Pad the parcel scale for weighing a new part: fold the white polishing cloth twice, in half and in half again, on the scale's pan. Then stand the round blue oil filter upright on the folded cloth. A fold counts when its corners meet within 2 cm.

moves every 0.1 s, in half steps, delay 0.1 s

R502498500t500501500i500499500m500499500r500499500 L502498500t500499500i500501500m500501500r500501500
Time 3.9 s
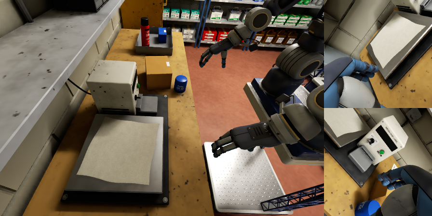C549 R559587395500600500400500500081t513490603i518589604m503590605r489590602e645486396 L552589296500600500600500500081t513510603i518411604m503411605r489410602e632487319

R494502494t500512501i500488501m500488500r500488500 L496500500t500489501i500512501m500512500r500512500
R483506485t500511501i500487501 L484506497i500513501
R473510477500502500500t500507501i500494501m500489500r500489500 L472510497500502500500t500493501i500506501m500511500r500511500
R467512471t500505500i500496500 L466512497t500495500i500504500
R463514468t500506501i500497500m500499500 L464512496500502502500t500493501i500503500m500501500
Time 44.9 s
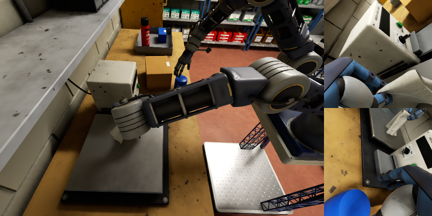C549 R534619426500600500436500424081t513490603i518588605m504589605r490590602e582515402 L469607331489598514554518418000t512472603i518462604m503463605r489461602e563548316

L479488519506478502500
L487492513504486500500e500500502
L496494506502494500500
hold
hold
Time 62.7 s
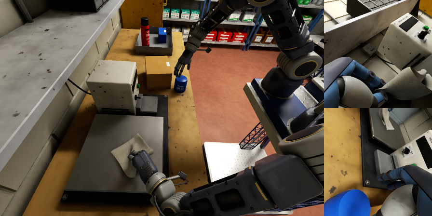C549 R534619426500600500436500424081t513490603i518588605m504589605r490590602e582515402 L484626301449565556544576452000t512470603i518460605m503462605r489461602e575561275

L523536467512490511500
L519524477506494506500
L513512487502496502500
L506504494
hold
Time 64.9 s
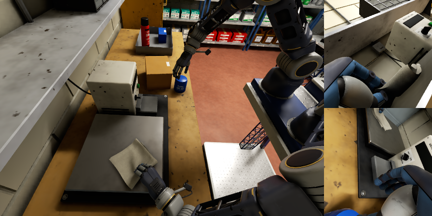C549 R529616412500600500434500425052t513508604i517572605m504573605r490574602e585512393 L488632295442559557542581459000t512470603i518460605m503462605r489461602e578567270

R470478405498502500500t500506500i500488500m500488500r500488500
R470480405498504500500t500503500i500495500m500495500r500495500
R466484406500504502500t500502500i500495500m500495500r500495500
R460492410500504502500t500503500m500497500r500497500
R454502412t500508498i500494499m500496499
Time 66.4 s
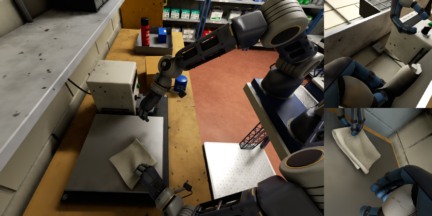C549 R489620338499600499427499432026t513520604i517558605m504559605r490559602e577536356 L488632295442559557542581459000t512470603i518460605m503462605r489461602e578567270

R457524434498502502500
R468528449
R478530463
R485524477
R493514488
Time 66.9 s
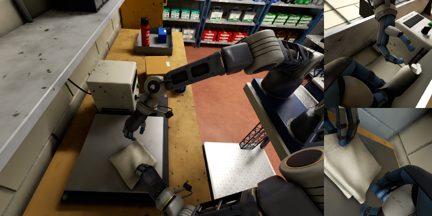C549 R479628323499600499426498433026t513520604i517558605m504559605r490559602e572553352 L488632295442559557542581459000t512470603i518460605m503462605r489461602e578567270

R498506496
hold
hold
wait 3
R502496502
R502496504
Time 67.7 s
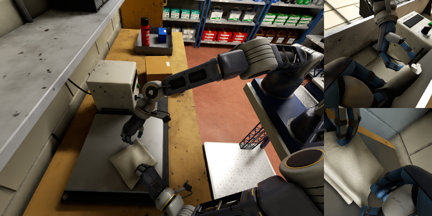C549 R478630322498600499426498433026t513520604i517558605m504559605r490559602e571554352 L488632295442559557542581459000t512470603i518460605m503462605r489461602e578567270

hold
hold
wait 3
R502502500t500502500i500498500m500498500r500497500
R504508500t500505499i500497499
R504516500t501516496i500491498m500495499
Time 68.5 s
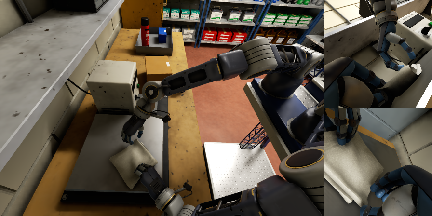C549 R478631322499600499426498433023t513521604i517557605m504558605r490557602e571555352 L488632295442559557542581459000t512470603i518460605m503462605r489461602e578567270

R504522500502502500500t500505499i500496499m500498499
R504518500t501512496i500492498m500496498
R504510500500500500500t500492502i500504501m500501500
Rm500501501
Rt499491503
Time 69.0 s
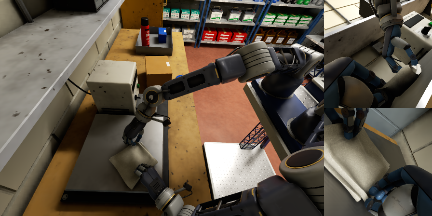C549 R478635322499600499425499433015t513527603i517553604m504555604r490557602e571557351 L488632295442559557542581459000t512470603i518460605m503462605r489461602e578567270

R502498500t499501501i500498501m500497501r500495500
Rm500496500
Rt500505500m500495500r500494500
Rt500504500i500495500m500495500r500494500
Rt500504500i500495500m500495500r500494500
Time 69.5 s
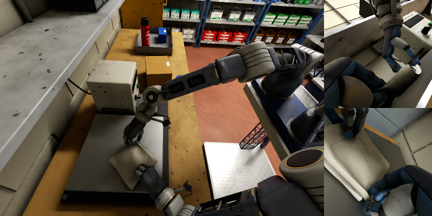C549 R478635322499600499425498433010t512528604i517551605m504551605r490550602e571557351 L488632295442559557542581459000t512470603i518460605m503462605r489461602e578567270

Rt500504500i500495500m500495500r500494500
Rt500504500i500494500m500495500r500494500
Rt500504500i500494500m500495500r500494500
Rt500505500i500494499m500495500r500494500
Rt500506500i500493498m500495500r500495499
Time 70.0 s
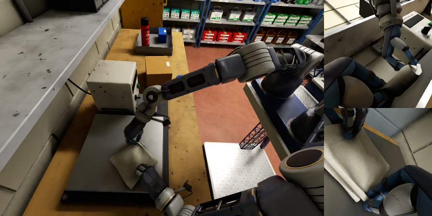C549 R478635322499600499425498433000t512532605i518544606m504544606r490541603e571557351 L488632295442559557542581459000t512470603i518460605m503462605r489461602e578567270

Rt500507500m500494500
Rt502511496i499492497m500497498
Rt504528487i498483492m501491495
Rt506543475i496476486m501486491
Rt508546471i496474484m501484491
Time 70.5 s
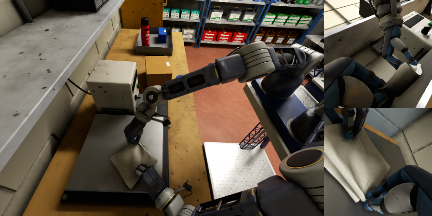C549 R478635322499600499425499433000t512533606i518541605m505542606r490538602e571557351 L488632295442559557542581459000t512470603i518460605m503462605r489461602e578567270

R504494502i496474484
R504488500t507542472
R506482496
R510476494
R516478493
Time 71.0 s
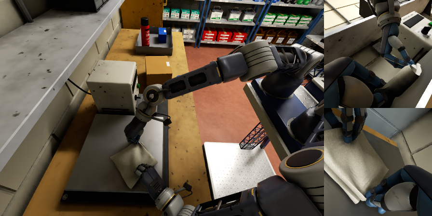C549 R479632321499600499426499433000t512538605i518541605m503541606r490538602e572554350 L488632295442559557542581459000t512470603i518461605m503462605r489461602e578567270

R520486491
R518492491t507535475
R514496495
R510498498
Rt501492502i499503501m500504501r500504500
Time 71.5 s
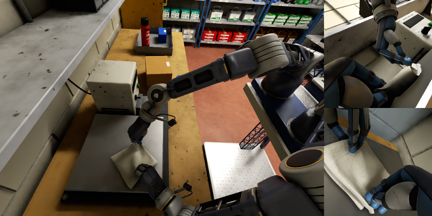C549 R483631319499600499425499433000t512545602i518539604m503538605r490538602e575550348 L488632295442559557542581459000t512470603i518461605m503462605r489461602e578567270

hold
hold
Rt501500500i499496498m500501499
Rt502508496i499491497m500498499
Rt502510494i500490496m500498498
R498498504t501506496i500493498m500498499
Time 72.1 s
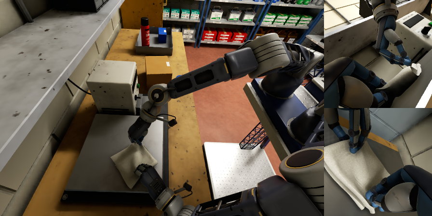C549 R483630319499600499425499433000t512544602i519541605m503540605r490542602e575550348 L488632295442559557542581459000t512470603i518461605m503462605r489461602e578567270

R489498512t499493501i500501500m500502500
R481498521m500502501
R473500531t499495501
R469502533t499498500i500501500m500501501
R473506529t499498500
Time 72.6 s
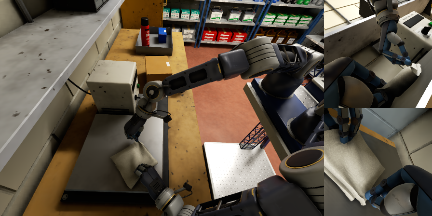C549 R477631325499600499426499433000t512542601i519540605m503540604r490542602e570555353 L488632295442559557542581459000t512470603i518461605m503462605r489461602e578567270

R485512517t498497500i501501501
R498516506i501502501
R506516496i501502501
R510508492
R510500490t497497500i501501500
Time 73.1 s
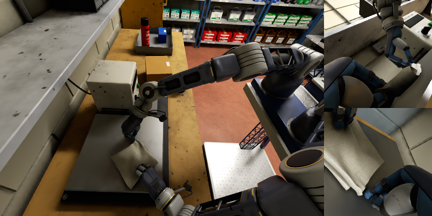C549 R476635326499600499426499433000t512541600i520541605m503539604r490542602e569559354 L488632295442559557542581459000t512470603i518461605m503462605r489461602e578567270

R511496488
R513496489t498503499i500495498m500497500r500496500
R513496489t501519492i498487494m501493497
R510496490t504531482i496481489m501489494
R508496494t505533479i496479487m502489493
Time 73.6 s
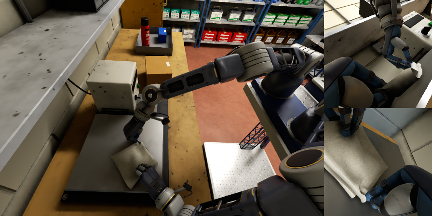C549 R478635323499600499425499433000t510544600i516539604m502540606r490539602e571557352 L488632295442559557542581459000t512470603i518461605m503462605r489461602e578567270

R506496498i500478486
Rt506529480m502486492
Rt506528480i498480487
hold
Rt507527480m502486491
Rt507527480i497480487
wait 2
R500498504
R496498508498500500500
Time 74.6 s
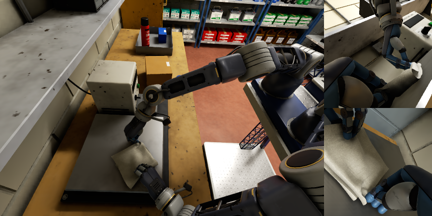C549 R478634323499600499426499433000t511550600i518536603m503540606r490538602e571557351 L488632295442559557542581459000t512470603i518461605m503462605r489461602e578567270

R495500514
R497502516
R505502514
R514500509
R514496501
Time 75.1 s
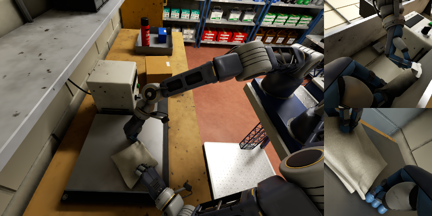C549 R478635326499600498425498433000t511550600i518536603m503540606r490538602e570556353 L488632295442559557542581459000t512470603i518461605m503462605r489461602e578567270

R514496493
R514498491
R512498491
R510498494
R508496494
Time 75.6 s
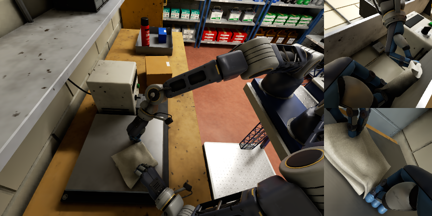C549 R481635324499600498425498433000t511550600i518536603m503540606r490538602e572553351 L488632295442559557542581459000t512470603i518461605m503462605r489461602e578567270

R506496496
hold
hold
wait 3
R500496506500498500500
R498494510t507526481
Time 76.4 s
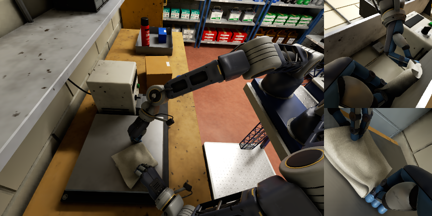C549 R481635323499600498426498433000t511550600i518536603m503540606r490538602e572553351 L488632295442559557542581459000t512470603i518461605m503462605r489461602e578567270

R495488518500498502500t505515490i498488493m501493495r499504501
R495480522t503492501i500505500m500508500r500510501
R501464526500498500500t502477504i501516502m500514499r500514501
R507454526t502475505i501514502m500513501r500514500
R507456522t501475506i501516503m500511501
